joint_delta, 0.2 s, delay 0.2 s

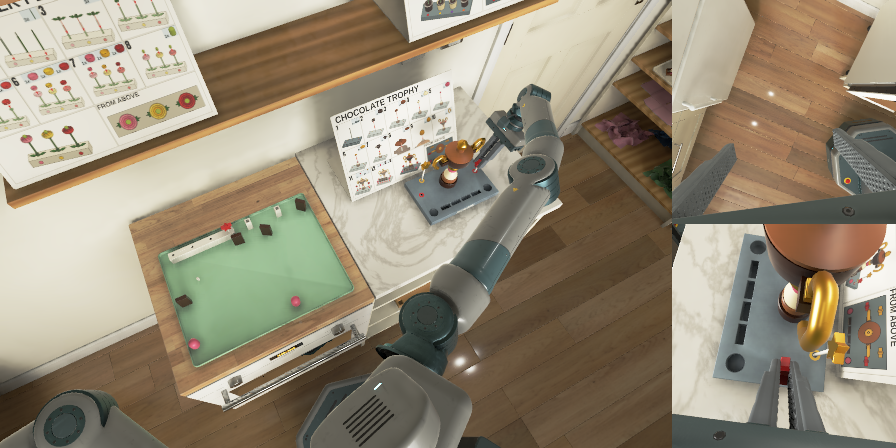R joints 75 102 -106 36 -45 89 50, 149 -907 943, 20 31 -93, 84 -54 0, 11. L joints 99 -6 90 91 81 91 95, 560 553 1072, 0 0 -100, 0 -100 0, 128. Torso joints 733. Base. Camera 119 8 2063, 25 -38 -89, -85 -52 -2

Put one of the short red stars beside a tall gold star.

R500499499500500500500515 B500500500
